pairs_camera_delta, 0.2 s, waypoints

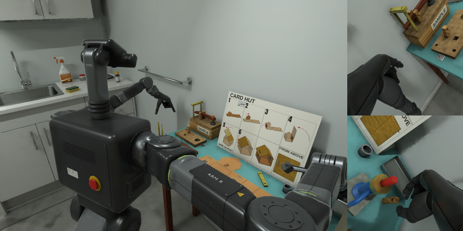R 491 279 652, 25 94 24, 63 -35 70, 17, tips 15 24 124, 15 70 125, 7 44 74, -10 40 66, -21 39 60. L -53 -25 1341, 4 91 40, -98 12 -16, 72, tips 15 12 123, 15 -106 124, 6 -43 74, -10 -40 66, -21 -39 59. Base. Camera 623, -5 -91 -41

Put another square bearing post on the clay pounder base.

R: position x=-1 y=+4 z=+4 rotation rx=-0.5 ry=-8.6 rz=-3.7 grip=-1 thumb thumb_x=+0 thumb_y=+0 thumb_z=+0 index index_x=+0 index_y=-1 index_z=+0 middle middle_x=+0 middle_y=+0 middle_z=+0 ring ring_x=+0 ring_y=+0 ring_z=+0 little little_x=+0 little_y=+0 little_z=+0 | L: position x=+0 y=+0 z=+0 rotation rx=+0.2 ry=-0.6 rz=-0.3 thumb thumb_x=+0 thumb_y=+0 thumb_z=+0 index index_x=+1 index_y=+0 index_z=+0 middle middle_x=+0 middle_y=+0 middle_z=+0 ring ring_x=+0 ring_y=+0 ring_z=+0 little little_x=+1 little_y=+0 little_z=+0 | base forward=+1 left=+1 turn_left=+0.1
